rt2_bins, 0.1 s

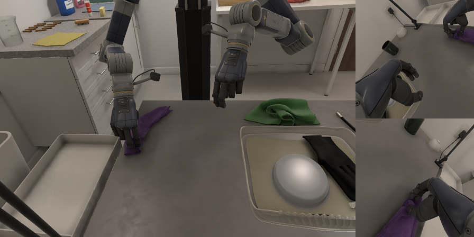R 541 -152 785, 0 0 -100, 98 20 0, 19, tips 15 30 124, 25 63 126, 6 65 125, -10 40 63, -21 40 56. L 469 119 892, 0 0 -100, -94 34 0, 36, tips 15 -22 124, 24 -72 125, 6 -72 126, -10 -41 66, -21 -39 59. Base. Camera 1062 78 1267, -79 -14 -60, -11 99 -8

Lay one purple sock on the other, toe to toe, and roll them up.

0 129 128 128 128 128 128 153 128 129 128 128 127 128 128 126 128 128 128 127 128 128 129 128 128 128 128 128 128 160 128 128 128 128 128 128 128 128 128 128 128 128 128 128 128 128 128 128
